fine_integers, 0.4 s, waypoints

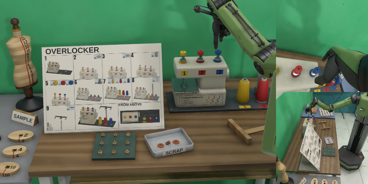R 542 -578 283, 0 0 -100, 20 -98 0, 42, tips 15 8 124, 15 86 125, 7 44 74, -10 40 66. Base. Camera -72 757 856, 54 -69 -48, -80 -60 -3
54218,-57772,28276,31256,3133,-8,4235,1453,770,12424,1475,8621,12533,663,4389,7390,-958,3988,6643,0,0,0

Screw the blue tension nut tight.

54230,-55682,32938,31104,4328,5,4267,1462,723,12421,1479,8652,12532,664,4394,7358,-961,3988,6653,-4,0,3
